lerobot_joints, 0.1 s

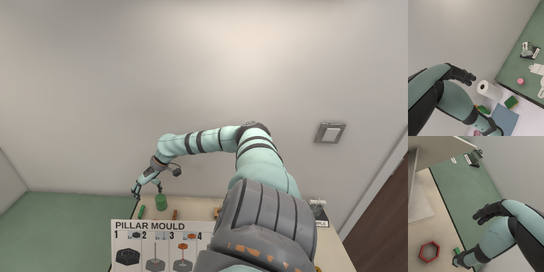R joints 13 79 -32 85 129 -52 -46, 398 -458 210, 0 1 -100, 70 71 0, 66, tips 13 0 105, 20 79 106, 6 78 105. L joints -27 93 66 110 134 -110 53, 306 468 598, 0 0 -100, -100 0 0, 81, tips 13 10 103, 18 -89 104, 3 -90 105. Torso joints 435. Base. Head -67 33. Camera 25 -82 787, 32 -77 -55, -92 -39 0
{"right_j1.pos": 12.6, "right_j2.pos": 78.8, "right_j3.pos": -32.4, "right_j4.pos": 85.1, "right_j5.pos": 128.7, "right_j6.pos": -52.4, "right_j7.pos": -46.5, "right_grip.pos": 81, "right_thumb_x.pos": 13.0, "right_thumb_y.pos": 0.3, "right_thumb_z.pos": 104.7, "right_index_x.pos": 20.1, "right_index_y.pos": 78.7, "right_index_z.pos": 105.6, "right_middle_x.pos": 5.7, "right_middle_y.pos": 78.1, "right_middle_z.pos": 105.4, "left_j1.pos": -26.5, "left_j2.pos": 92.5, "left_j3.pos": 65.9, "left_j4.pos": 109.9, "left_j5.pos": 133.6, "left_j6.pos": -110.5, "left_j7.pos": 53.1, "left_grip.pos": 100, "left_thumb_x.pos": 12.7, "left_thumb_y.pos": 10.3, "left_thumb_z.pos": 103.3, "left_index_x.pos": 17.8, "left_index_y.pos": -89.0, "left_index_z.pos": 104.3, "left_middle_x.pos": 3.4, "left_middle_y.pos": -89.5, "left_middle_z.pos": 105.3, "t1.pos": 434.6, "forward.pos": 0.0, "left.pos": 0.0, "turn_left.pos": 0.0, "pan.pos": -67.3, "tilt.pos": 33.5}

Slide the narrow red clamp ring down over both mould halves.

{"right_j1.pos": 12.6, "right_j2.pos": 74.3, "right_j3.pos": -33.1, "right_j4.pos": 81.0, "right_j5.pos": 126.8, "right_j6.pos": -51.8, "right_j7.pos": -49.4, "right_grip.pos": 77, "right_thumb_x.pos": 13.0, "right_thumb_y.pos": 2.7, "right_thumb_z.pos": 104.6, "right_index_x.pos": 20.0, "right_index_y.pos": 77.3, "right_index_z.pos": 105.6, "right_middle_x.pos": 5.7, "right_middle_y.pos": 76.6, "right_middle_z.pos": 105.4, "left_j1.pos": -26.5, "left_j2.pos": 92.6, "left_j3.pos": 65.9, "left_j4.pos": 109.9, "left_j5.pos": 133.6, "left_j6.pos": -110.5, "left_j7.pos": 53.1, "left_grip.pos": 100, "left_thumb_x.pos": 12.7, "left_thumb_y.pos": 10.3, "left_thumb_z.pos": 103.3, "left_index_x.pos": 17.8, "left_index_y.pos": -89.0, "left_index_z.pos": 104.3, "left_middle_x.pos": 3.4, "left_middle_y.pos": -89.5, "left_middle_z.pos": 105.3, "t1.pos": 434.5, "forward.pos": 0.0, "left.pos": 0.1, "turn_left.pos": 0.0, "pan.pos": -67.2, "tilt.pos": 33.5}
